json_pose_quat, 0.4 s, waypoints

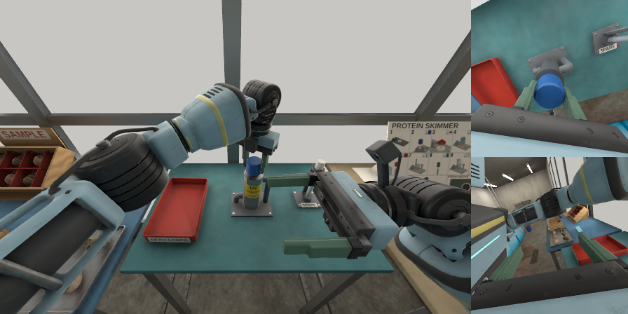R 363 -65 298, -1 100 -7, 100 1 -8, 110. L 594 -45 193, 0 1 -100, -52 -85 -1, 49. Base. Head 2 36. Camera 209 2 505, 81 2 -59, 3 -100 0
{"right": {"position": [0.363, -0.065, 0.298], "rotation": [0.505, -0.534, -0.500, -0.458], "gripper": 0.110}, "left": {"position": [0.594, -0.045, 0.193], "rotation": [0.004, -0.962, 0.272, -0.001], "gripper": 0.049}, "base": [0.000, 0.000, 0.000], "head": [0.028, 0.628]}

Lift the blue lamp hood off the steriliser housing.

{"left": {"position": [0.595, -0.045, 0.193], "rotation": [0.000, -0.989, -0.146, -0.008], "gripper": 0.040}, "base": [0.000, 0.001, 0.000]}
